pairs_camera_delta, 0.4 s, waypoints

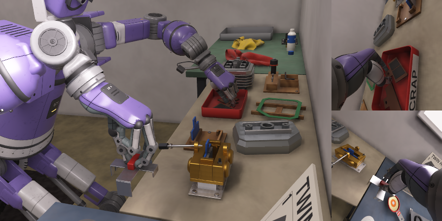R -55 81 569, 7 93 37, 94 6 -32, 7, tips 15 36 124, 23 58 125, 6 59 126, -10 43 56. L 216 -28 1114, 43 75 50, -46 -30 84, 11, tips 14 -28 124, 15 -64 126, 6 -45 63, -10 -43 56. Base. Camera 431, -7 -93 -37

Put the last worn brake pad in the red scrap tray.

R: position x=+0 y=-1 z=+0 rotation rx=-0.1 ry=+0.3 rz=+0.3 grip=-7 thumb thumb_x=+1 thumb_y=+13 thumb_z=-4 index index_x=-1 index_y=-6 index_z=-2 middle middle_x=+0 middle_y=-6 middle_z=-3 ring ring_x=+0 ring_y=-1 ring_z=+1 | L: position x=+2 y=+1 z=+1 rotation rx=+0.3 ry=+0.8 rz=+0.0 grip=+5 thumb thumb_x=-1 thumb_y=+4 thumb_z=+0 index index_x=+0 index_y=-5 index_z=+0 middle middle_x=+0 middle_y=+0 middle_z=+3 ring ring_x=+0 ring_y=+1 ring_z=+2 | base forward=+0 left=+0 turn_left=+0.0
